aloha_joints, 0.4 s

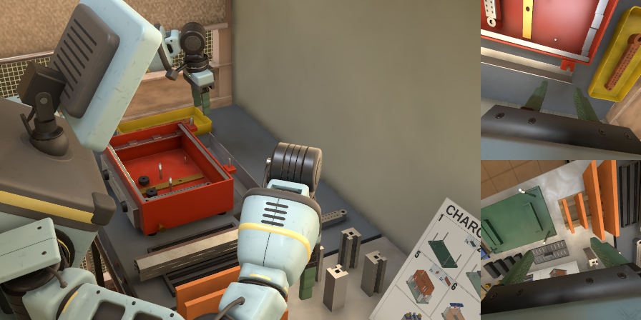R joints 130 57 -70 104 -78 114 -129, 477 -318 242, 0 0 -100, 0 100 0, 110. L joints 127 59 -79 79 87 -101 25, 576 455 176, 9 1 -100, -10 99 0, 51. Torso joints 345. Base. Camera 107 -1007 943, 32 79 -53, 93 -37 0
[2.209, 1.037, -1.378, 1.371, 1.525, -1.760, 0.434, 0.46, 2.267, 0.986, -1.229, 1.811, -1.366, 1.998, -2.258, 1.00, 0.345, 0.000, 0.000, 0.000]

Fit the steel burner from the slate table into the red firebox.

[2.217, 0.858, -1.387, 1.396, 1.515, -1.720, 0.629, 0.46, 2.274, 0.984, -1.227, 1.808, -1.362, 2.004, -2.257, 1.00, 0.342, 0.000, 0.000, 0.000]
